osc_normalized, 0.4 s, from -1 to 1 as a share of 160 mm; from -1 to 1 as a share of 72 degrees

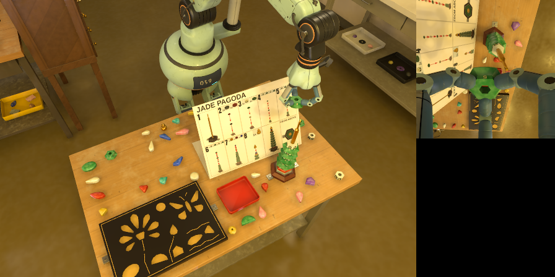R 562 55 357, 1 0 -100, 91 -42 1, 27, tips 0 -23 132, 19 10 132, -19 10 132. Base. Camera 1028 -472 1029, -55 26 -79, 45 89 -2

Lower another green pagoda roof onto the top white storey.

[0.184, -0.150, -0.101, 0.001, 0.002, -0.057, 0.82, 0.000, 0.000, 0.000, 0.000, 0.000, 0.000, 0.000, 0.000, 0.000, 0.000, 0.000, 0.000]
